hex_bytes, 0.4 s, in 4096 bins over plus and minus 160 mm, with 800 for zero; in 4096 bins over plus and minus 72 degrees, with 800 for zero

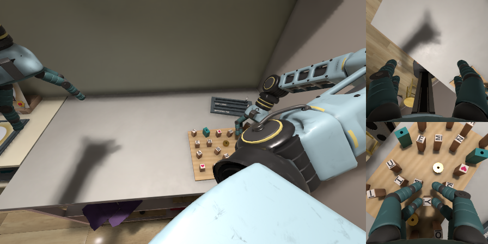R 257 502 362, -35 88 -32, -67 0 75, 17, tips 19 -17 131, 19 17 131, -19 17 131, -19 -17 131. L -320 235 255, 0 100 0, 68 0 74, 112, tips 19 66 131, 19 -66 131, -19 -66 131, -19 66 131. Base. Camera 1356, 0 76 65, 100 0 0

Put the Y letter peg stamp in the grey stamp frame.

7F980180B800800800FEE8008627D78007627BE80075E7C18008A17C1800800800800800800000800800800800800800800800800800800800800800800
